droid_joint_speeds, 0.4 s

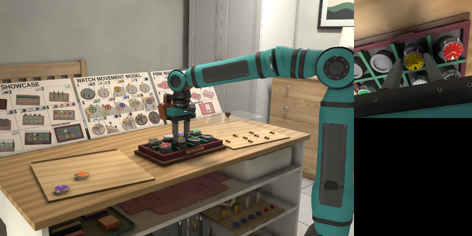R joints 7 -3 106 0 77 18, 615 -64 79, 0 0 -100, 42 91 0, 43. Base. Camera 47 1175 485, 42 -88 -23, -90 -43 1

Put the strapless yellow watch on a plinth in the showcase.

[0.00, 0.01, 0.03, 0.00, -0.04, 0.00, 0.64, 0.000, 0.000, 0.000]
